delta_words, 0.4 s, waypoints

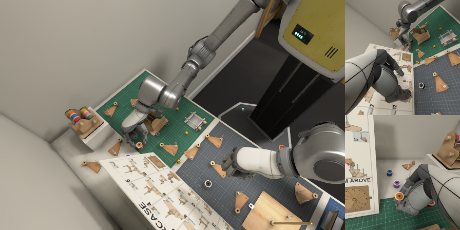R -162 699 272, 13 90 -41, -95 0 -31, 9, tips 15 31 134, 17 67 136, 7 47 77, -11 43 68. L 159 564 130, -18 97 -16, 93 12 -35, 24, tips 14 -23 134, 16 -79 135, 7 -47 80, -11 -44 72. Base. Camera 737, -3 87 50, 100 4 0

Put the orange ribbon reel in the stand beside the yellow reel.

R up 6 tipaway 0 close 9t501506499i501495499m500500498r500501498 L right 0t500500500i500500500m500500500r500500500 B500500500
